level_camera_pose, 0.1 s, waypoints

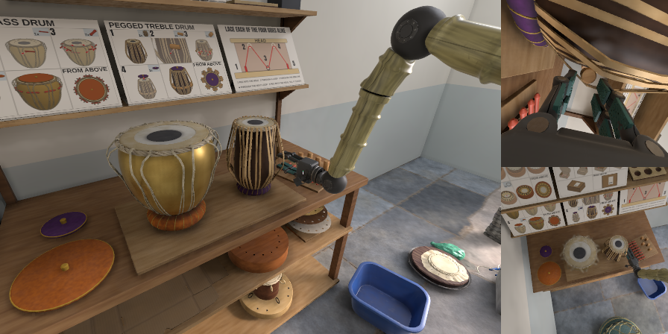R 143 452 939, -69 0 73, 0 -100 -1, 38. Base. Camera 581, 0 46 89, 100 -1 0
R536613485431500573500400499038 B500500500

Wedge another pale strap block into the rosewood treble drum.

R538613484431500572500400500038
